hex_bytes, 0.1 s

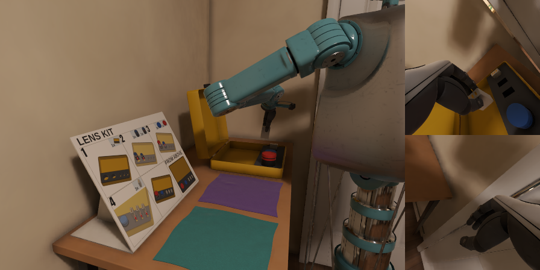R 677 244 1267, 0 100 0, -23 0 97, 27, tips 15 26 125, 21 68 125, 4 68 126. L 289 236 1088, -7 98 21, -23 19 -95, 13, tips 15 -32 124, 21 -60 125, 4 -60 126. Base. Camera 407, 0 24 97, 100 0 0

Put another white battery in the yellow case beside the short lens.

800800800800800800B6680080080080080080080080080089779F8B581E7FD867FFF800800800800800800800800800800800800
